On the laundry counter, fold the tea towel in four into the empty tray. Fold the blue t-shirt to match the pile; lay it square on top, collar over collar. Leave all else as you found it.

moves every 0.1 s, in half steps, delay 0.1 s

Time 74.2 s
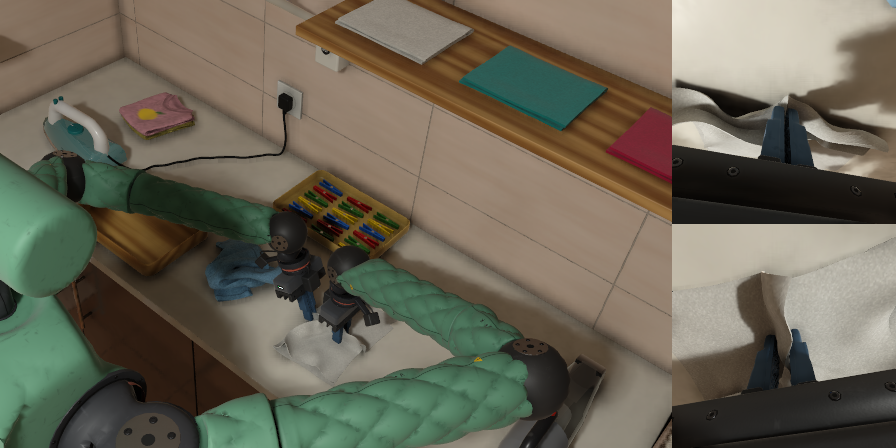C543 R528836518500600500437500422004e585731417 L512834530530593476563500578002e373781573

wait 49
R498500496 L498500496
R498496496 L496496497
R498486496 L497486499e508492502
R496474497 L497476499
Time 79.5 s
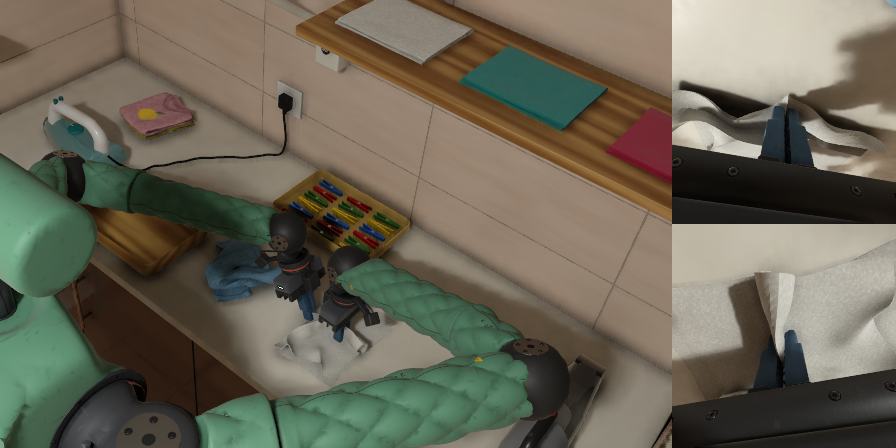C543 R528836518500600500437500422004e585730417 L512834530529593476563500578002e373781573

R497460499501500502500 L496464497
R499452498 L496460497504500503500
R497450499502500504500e502482495 L497456499505500504500e517490502
R497450499503500505500e502484492 L499452498503500505500e522476506
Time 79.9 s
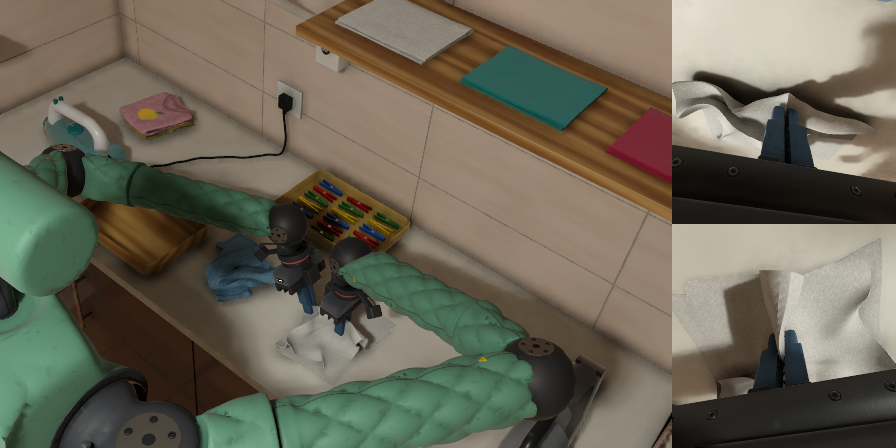C543 R528827518499600501437500422004e586726414 L511827530528593478563499578002e374777574

R497448499503500505500e503488489 L498452501504500507500
R499448498505500504500e504486486 L498452501506500506500
R498448496506500506500 L497452499506500506500
R496448497506500506500 L496450500506500506500
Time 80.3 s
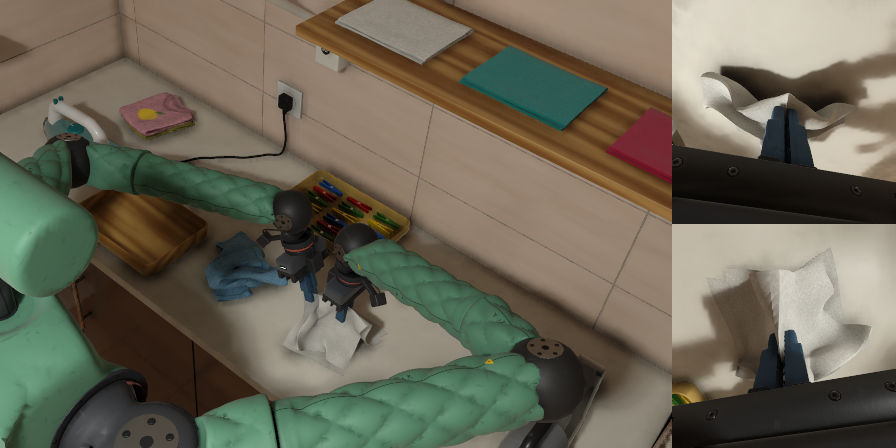C543 R528817518495600504437500422004e587721409 L511817530524595481563500578002e377769577

R496448497503500505500 L496448500506500506500
R497446499503500505500 L497450499506500506500
R499448498505500504500 L498450501506500506500
R498450496505500504500 L498448501504500507500
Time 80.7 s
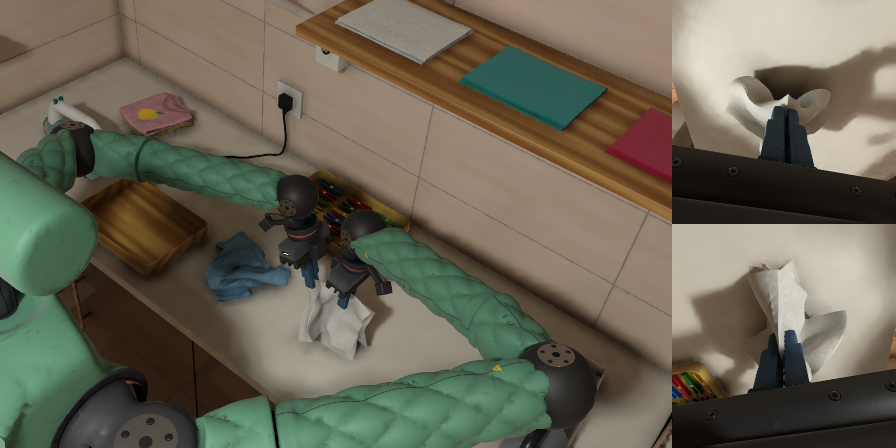C543 R528806518491599507437500422004e589718404 L511806531520597484563499578002e381763578

R498450496503500505500e501486490 L497448499504500507500
R498454496503500505500 L496454497506500506500
R496458497 L497458499505500504500
R496466497502500504500 L497466499502500504500
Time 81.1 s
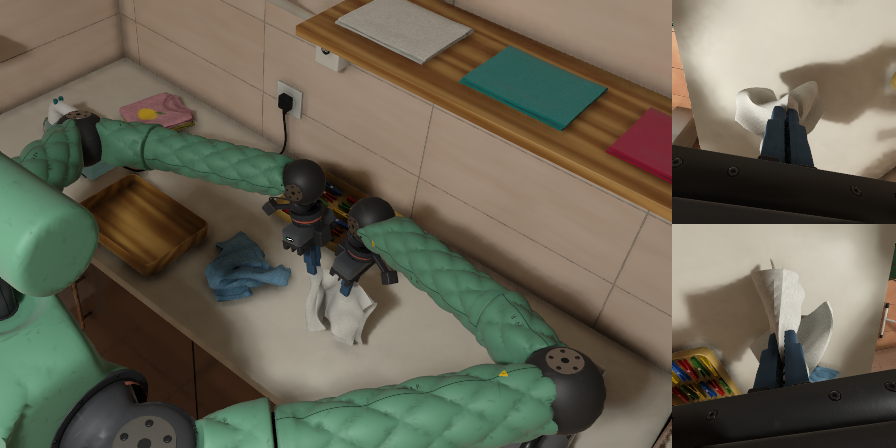C543 R528796517487599510437500422004e589714400 L511796531516598488563500578002e385757579

R497478499 L498478501
R499486498 L498486501503500501500
hold
R497496499
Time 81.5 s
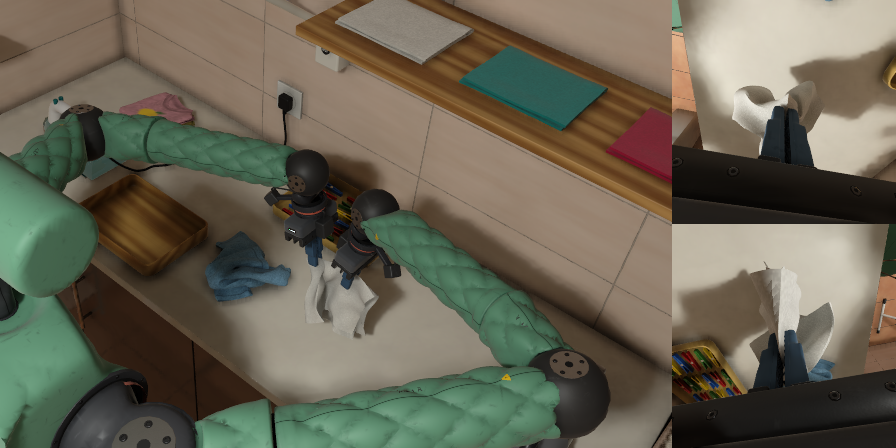C543 R528792517486598510437499422004e589714399 L511792531514598489563500578002e386755579

hold
hold
hold
hold
hold
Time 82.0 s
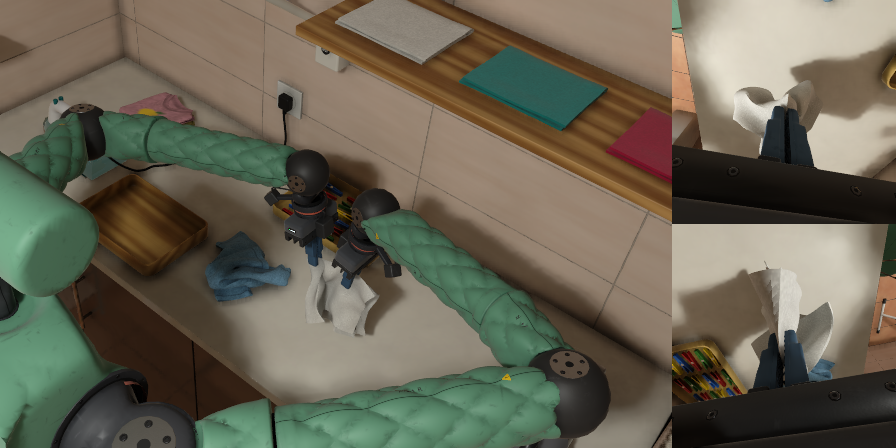C543 R528792517486598510437499422004e589714399 L511792531514598489563500578002e386755579

hold
hold
hold
hold
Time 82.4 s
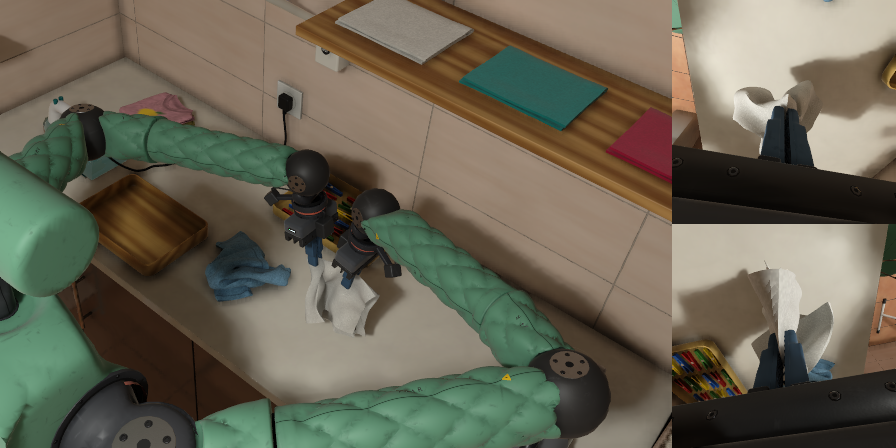C543 R528792517486598510437499422004e589714399 L511792531514598489563500578002e386755579

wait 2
R499496498499500498500 L496496500501500502500
R500494496498500496500 L494494501503500505500
R502494495496500493500 L493494504507500508500
R502494495493500492500 L491494505507500508500e518482499
R503492494493500492500 L489494506507500510500
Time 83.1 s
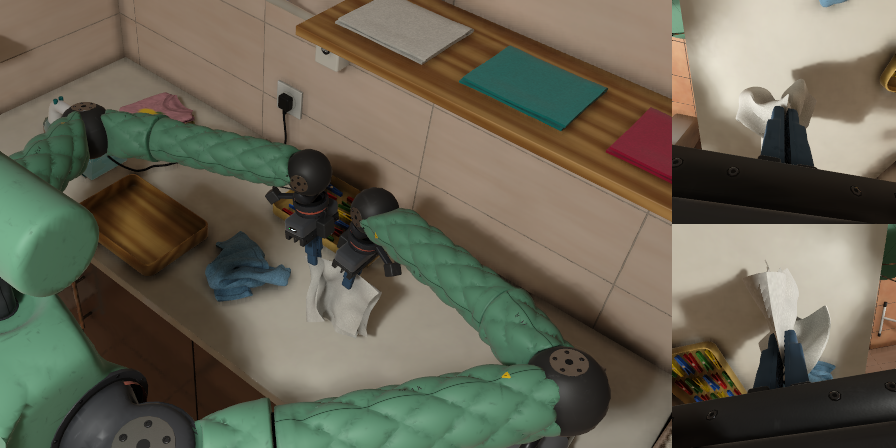C543 R529792516489599508437500422004e589712401 L511791531510599492563500578002e388752579

R504490495493500492500 L489494506509500509500
R503492496493500492500 L490496503507500508500
R503494496 L491494505506500506500
R500494496498500496500 L491496505
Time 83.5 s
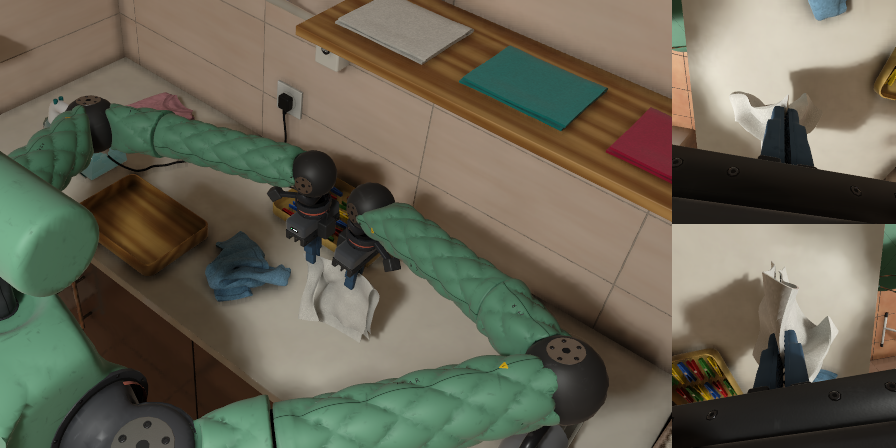C543 R529791516494600504437499422004e588710403 L510790532505600496563500578002e391749579

R500496496
hold
L495498503
hold
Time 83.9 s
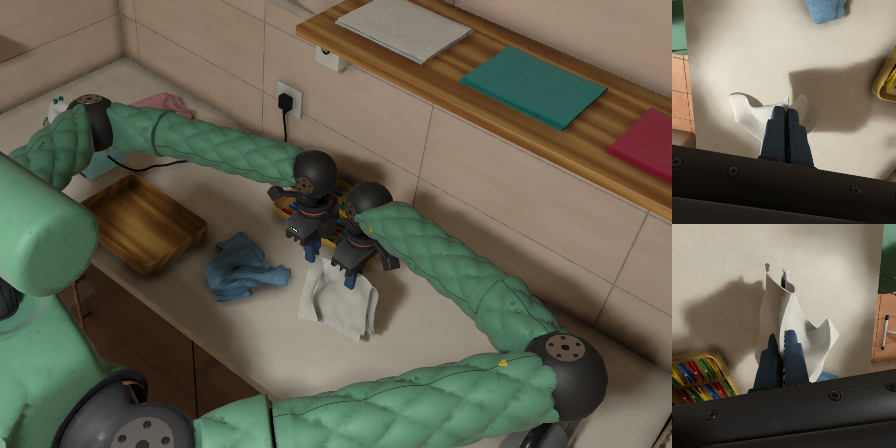C543 R530791516495600503437500422004e588710403 L510790532504600497563499578002e391749579

hold
hold
hold
hold
hold
